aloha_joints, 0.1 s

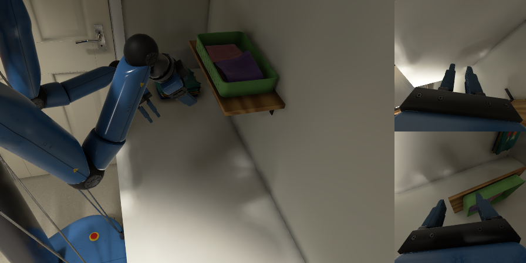R joints -27 15 136 2 -110 28, 491 -2 1255, 57 32 -76, -10 94 32, 71. L joints 28 -14 106 44 -80 -117, 428 231 960, 50 -50 -70, 86 22 46, 26. Torso joints 842. Base. Camera 304 -658 1759, 24 68 -70, 96 -27 7
[0.494, -0.240, 1.842, 0.764, -1.391, -2.041, 0.28, -0.464, 0.268, 2.365, 0.033, -1.927, 0.487, 0.76, 0.842, 0.000, 0.000, 0.000]

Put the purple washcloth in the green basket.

[0.494, -0.240, 1.842, 0.764, -1.390, -2.041, 0.28, -0.481, 0.166, 2.389, -0.019, -1.889, 0.475, 0.80, 0.842, 0.000, 0.000, 0.000]
